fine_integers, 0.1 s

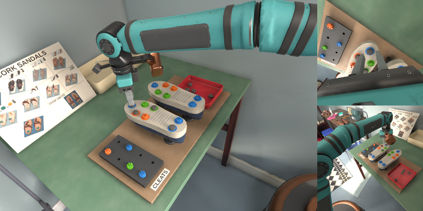R 798 337 140, -1 0 -100, 84 -54 0, 32. Camera 280 603 610, 59 -44 -67, -67 -74 -10
79836,33724,13950,27601,14980,-99,3183

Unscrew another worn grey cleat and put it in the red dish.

79855,33867,13567,27621,15006,-61,3183
